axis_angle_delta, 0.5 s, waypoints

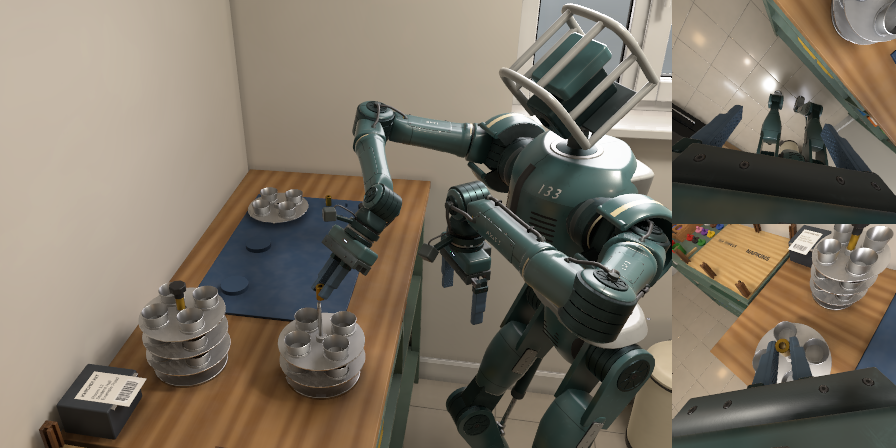R 559 -20 214, 68 18 -71, 26 -97 1, 17. L 329 126 235, 0 0 -100, 0 -100 0, 110. Base. Camera 839 1053 1021, -24 -83 -51, -95 30 -4

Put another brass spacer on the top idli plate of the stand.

right position: 0.4 0.2 -1.8; rotation: 0.22 -0.98 0.03 3.8; gripper: 0.0
left position: 0.0 0.0 0.0
base: 0.0 0.0 0.0
